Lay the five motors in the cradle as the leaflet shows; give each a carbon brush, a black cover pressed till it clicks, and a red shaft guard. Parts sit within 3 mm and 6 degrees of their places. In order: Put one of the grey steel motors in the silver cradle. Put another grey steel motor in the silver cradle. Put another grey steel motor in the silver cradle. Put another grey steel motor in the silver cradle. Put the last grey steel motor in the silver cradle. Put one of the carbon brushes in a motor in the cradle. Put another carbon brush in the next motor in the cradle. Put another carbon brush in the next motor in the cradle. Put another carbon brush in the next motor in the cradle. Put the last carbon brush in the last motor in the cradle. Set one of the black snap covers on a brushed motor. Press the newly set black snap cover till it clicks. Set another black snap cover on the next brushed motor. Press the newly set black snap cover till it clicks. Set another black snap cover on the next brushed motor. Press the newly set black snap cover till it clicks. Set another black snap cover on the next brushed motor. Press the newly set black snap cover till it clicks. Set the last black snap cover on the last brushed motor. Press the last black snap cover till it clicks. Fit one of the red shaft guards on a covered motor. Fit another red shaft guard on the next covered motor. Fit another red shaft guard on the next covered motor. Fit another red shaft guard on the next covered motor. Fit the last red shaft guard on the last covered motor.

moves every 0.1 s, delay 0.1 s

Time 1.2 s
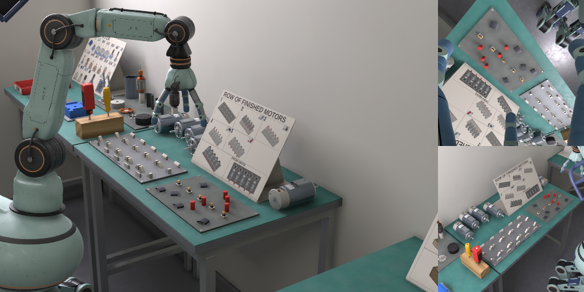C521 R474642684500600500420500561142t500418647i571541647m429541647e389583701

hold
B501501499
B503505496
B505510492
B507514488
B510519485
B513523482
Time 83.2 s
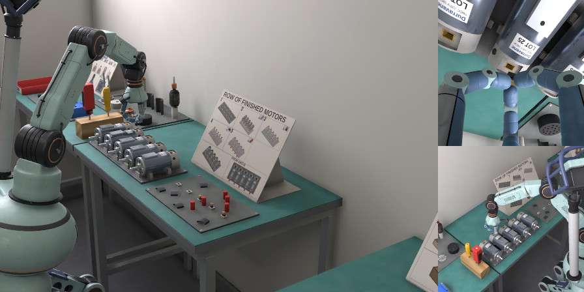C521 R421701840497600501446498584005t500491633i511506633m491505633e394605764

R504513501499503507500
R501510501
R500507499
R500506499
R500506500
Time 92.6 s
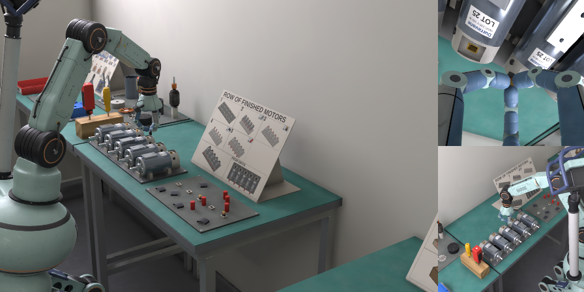C521 R435700817500600501444500583006t500490633i510505633m490506633e396597751

R496501509
hold
hold
hold
hold
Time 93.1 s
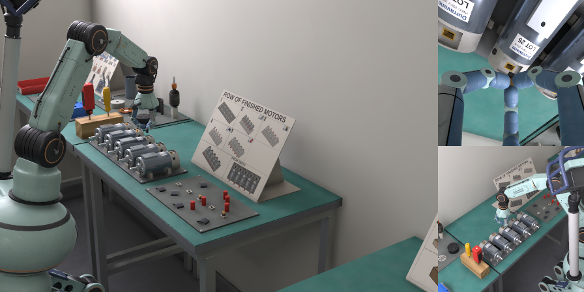C521 R433700820499600501443499582006t500490633i510505633m490506633e396598752

R502506501495502502500
R503512502490504503500
R502514502492502502500
R501510501
R500507499
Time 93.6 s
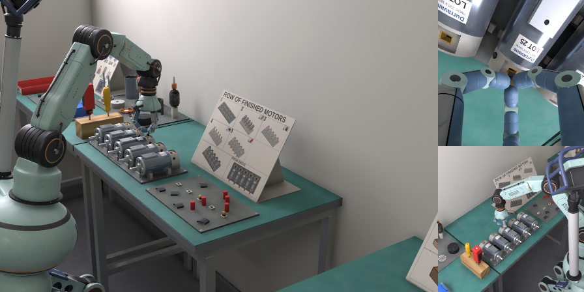C521 R434705821496600491446505584006t500490633i510505633m491506633e399603758

R500506499
R500506500
R500505501
hold
R500501500
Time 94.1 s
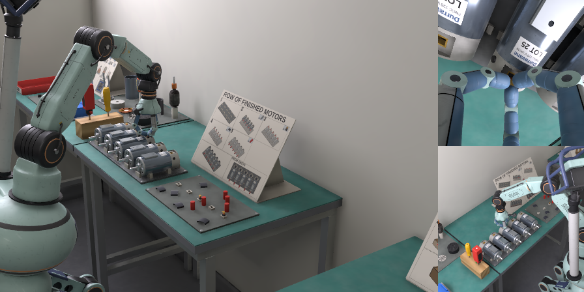C521 R434707821497600491446505584006t500490633i510505633m491506633e399604759

hold
hold
R500499500t500501499i495499497m504498497
Ri498500499m501499499
R500498500t500499500i501501500m499501500
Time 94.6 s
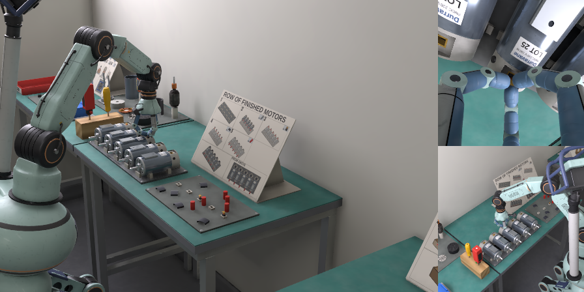C521 R434707820497600492446505584006t500490633i510505633m490506633e399604759

R500498500t500497500i503502500m497502500
R500497500t500494500i505503500m495503500
R501496498500501500500t500493500i506503500m495503500
R505491490500503500500i504502500
R510487480500506500500t500498500
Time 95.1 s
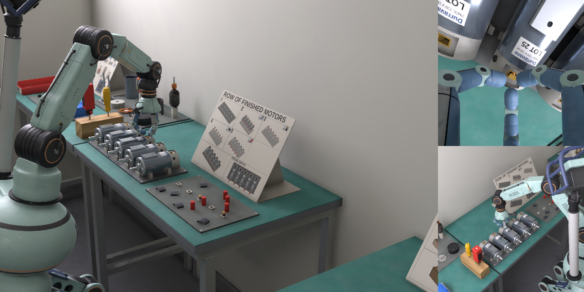C521 R435705819496600492447505585018t500483633i515509633m485509633e399602757

R516489467501510500500m499500500
R521494457501513500500
R523497451501514499500i500500499
R524499451501513499500
R523500451500513499500
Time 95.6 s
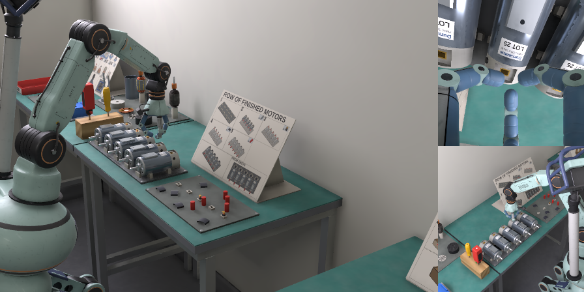C521 R446702796496600495468503595019t500483633i515509633m485509633e399595743

R524501451500514499500
R524502451500514499500
R524502450500514499500
R524503451500513499500
R523503452500513499500
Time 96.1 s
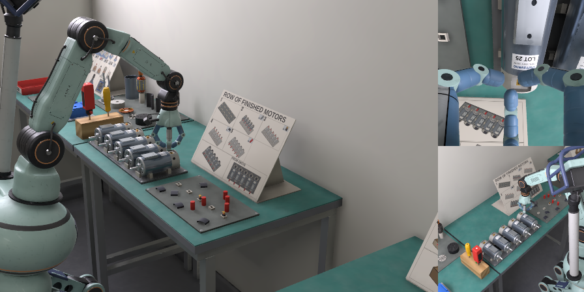C521 R459702769496600498493502600019t500483633i515509632m485509633e400591733

R523504451500514498500
R524504451500514498500
R524505451499514499500
R524506451499514499500
R523507451500513498500
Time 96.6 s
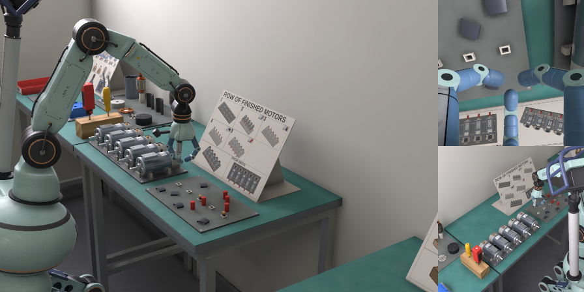C521 R472705742497600499520501598019t500483633i516509632m485509633e405592726

R523507451500513498500
R523508453500513499500
R522509456499513499500
R518510464499511498500
R513509473499508498500
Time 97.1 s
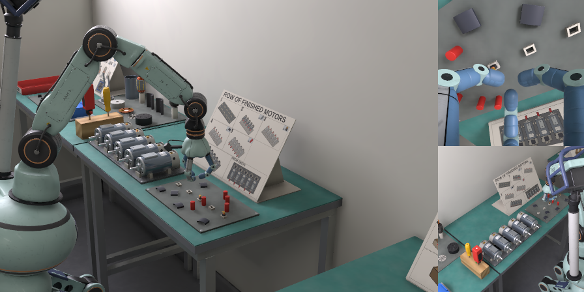C521 R484710718500600501543500591019t500483633i516509632m485509633e414596719

R507505486
hold
R500500500500500500500
hold
hold
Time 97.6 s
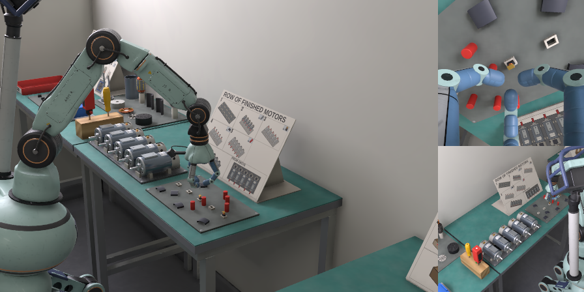C521 R486711714500600500546500589019t500483633i516509632m485509633e415597718

R501512500
R502523500
R502525500
R500520500
R499511500
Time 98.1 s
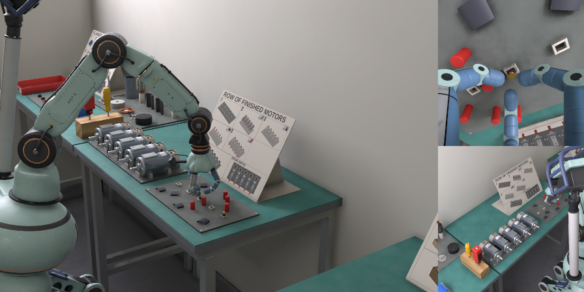C521 R486720714500600500545500589019t500483633i516509632m485509633e420601718

hold
hold
Rt500505500i496498500m505497500
hold
R500500501t500505500i496498500
Rt500504500i496498500m505497500
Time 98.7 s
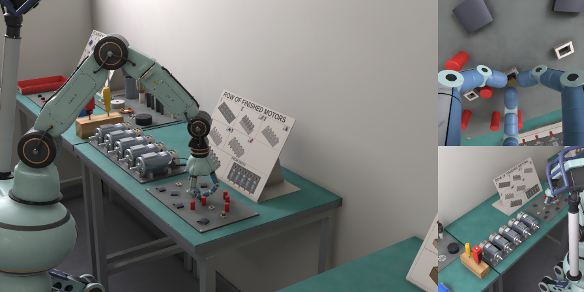C521 R486721714500600500545500589011t500487633i512507632m489506633e421601718

Rt500504500i496498500m505497500
Rt500504500i496497500m505497500
Rt500500499i500499500m501499499
Rt500502498i497498498m504498497
R500500500t500504497i496497496m506497495
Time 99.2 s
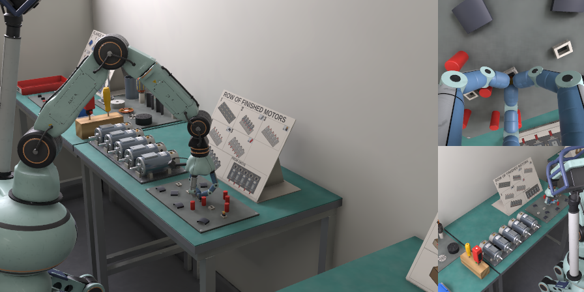C521 R486721715500600500545500589006t500489633i510506633m491505634e421601718

R500494500m505497496
R499486502i496498497
R494480513
R488479526
R483480537
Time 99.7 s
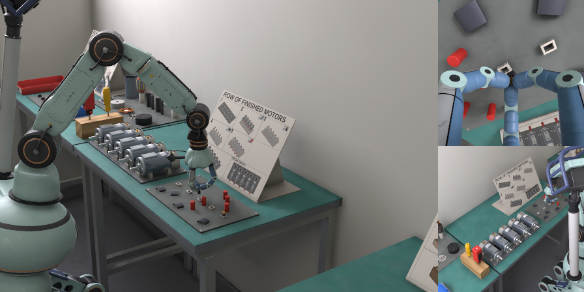C521 R484713720500600500546500589006t500489633i510506632m491505633e415597720

R479482544
R478484547
R477486549
R477487549500500500500
R478488548
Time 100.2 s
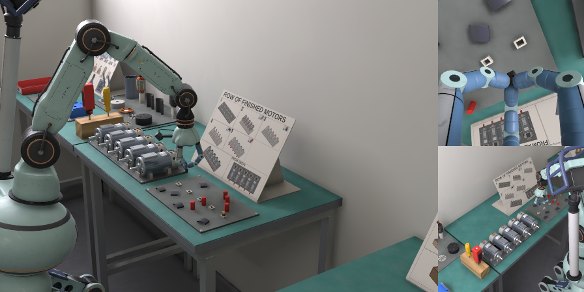C521 R472705746501600499545500589006t500489633i510506632m491505633e403591726

R478489549
R478490549
R478491549
R477492550
R477494550
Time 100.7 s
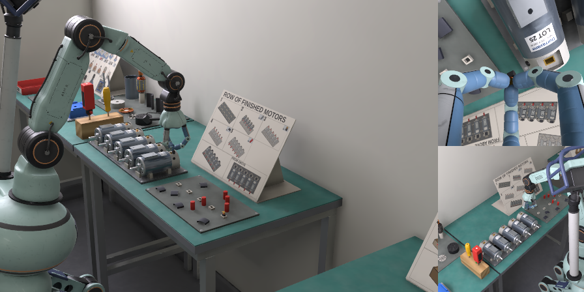C521 R459700773501600499546500589006t500489633i510506632m491505633e397590732

R478495549
R478497547m505496495
R479500545
R483504537
R488506528
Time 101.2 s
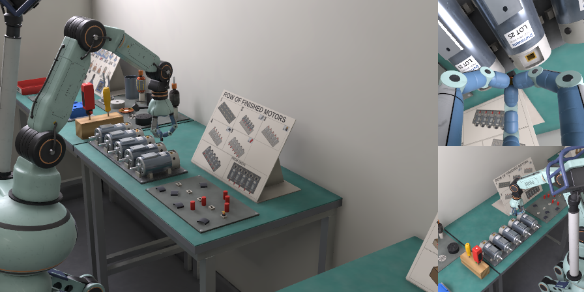C521 R448699797501600499545500589006t500489633i510506632m491505633e397593741

R494504514
R498501504
R500500500500500500500
hold
hold
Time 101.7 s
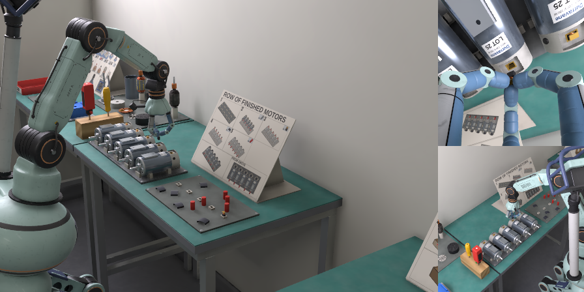C521 R446700801501600499546500589006t500489633i510506632m491505633e397594743

R501507500498500502500
R502513499497499504500
R503513500498499504500
R501509500499500502500t500504497m504495496
R500507500
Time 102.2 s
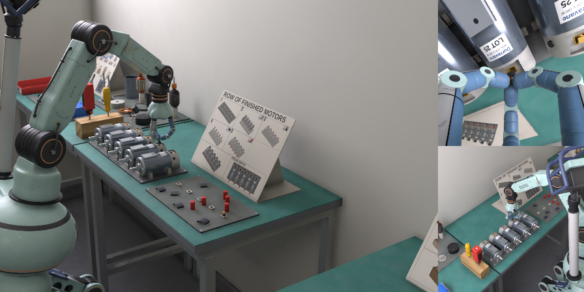C521 R447705801496600496545505589006t500489633i510506632m491505633e401597746

R499506500
R500506500
R500506500
hold
hold
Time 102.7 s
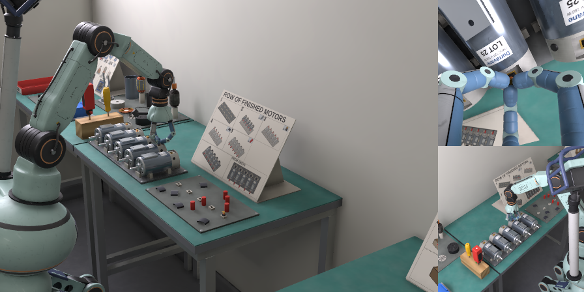C521 R447708801496600496545505589006t500489633i510506632m491504633e401598747

hold
Rt500502498i498499499m502498498
R500499500t500500499i499500500m501500500
R500498500t500498500i502501500m498501500
R500497500t500495500i504502500m496502500
R500497500t500493500i506503500m493504500
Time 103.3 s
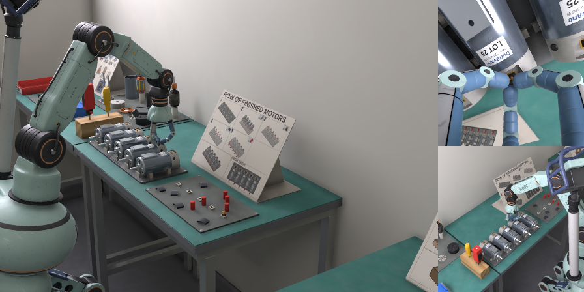C521 R447707801497600496545505589007t500488633i510506632m490505633e401597747

R501496499t500495500m495504500
R505492491
R510489480i501501500
R516492466
R521496457500500499500
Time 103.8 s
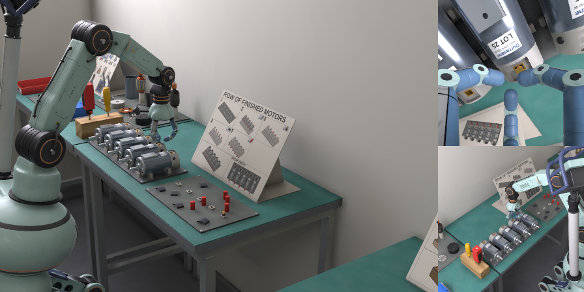C521 R450703795497600496545505589020t500482633i515509632m485509633e401595742

R523500453
R524502451500500499500
R524502452
R525503451500501499500
R524504452
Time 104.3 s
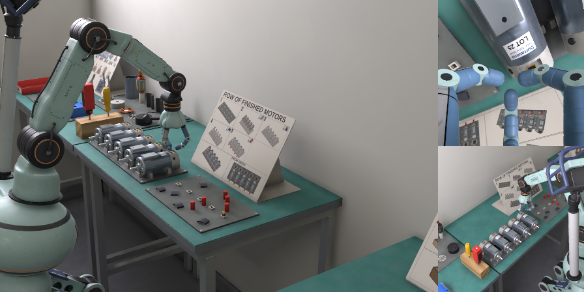C521 R463703769498600497545503589020t500482633i515509632m485509633e402592732

R524504452
R524504452500500499500
R524505451
R524505452
R525504452
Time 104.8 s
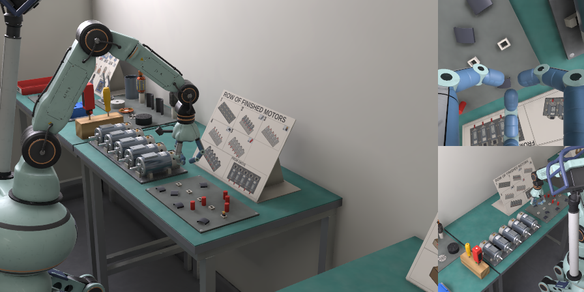C521 R476706742498600498546502589020t500482633i515509632m485509633e408594726

R525505451500500499500
R524505451
R524505452500501499500
R524505452
R524505452
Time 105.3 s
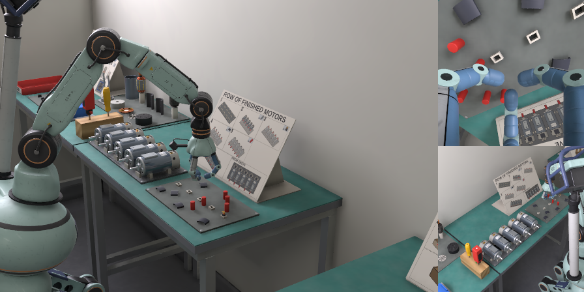C521 R489708716499600500546501589020t500482633i515509632m485509633e418599717

R524505452500500499500
R523504454
R522504456
R519503463
R514502472500500499500
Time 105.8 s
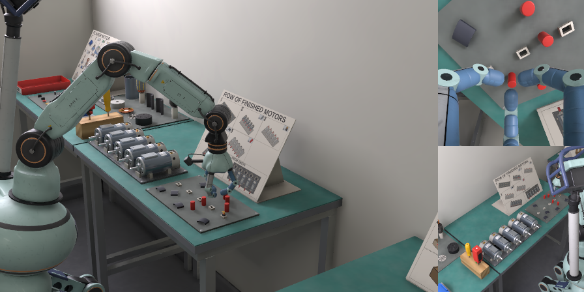C521 R502711691499600500546500589020t500482633i515509632m485509633e428607707

R507501485
hold
hold
hold
R502511500
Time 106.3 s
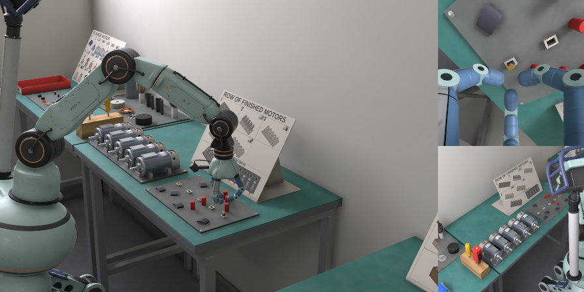C521 R505711685500600500546500589020t500482633i515509632m485509633e430609705

R502523500500499500500
R502525500
R501520500
R500510500
hold
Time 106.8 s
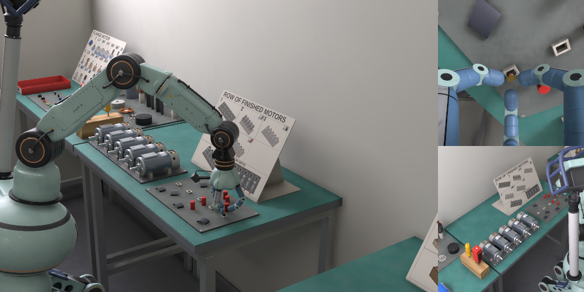C521 R505721685500600500545500589020t500482633i515509632m485509633e434613704

R500500500
hold
Rt500506499i496497500m505497499
Rt500506499
R500501500t500505500m505497500
Rt500504500i496498500m504497500
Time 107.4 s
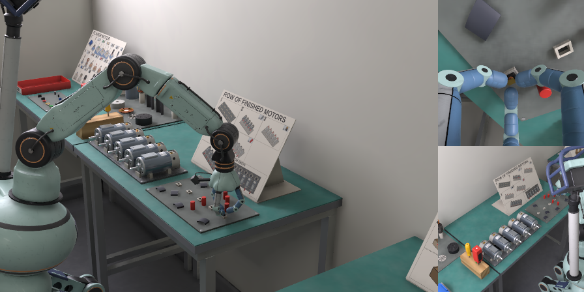C521 R505721685500600500545500589010t500488632i512507633m489507632e434613704

Rt500504500i496498500m504498500
Rt500504500i496498500m505497500
Rt500500499i498499498m502499498
Rt500502498i496498496m505497496
R500500500t500502497
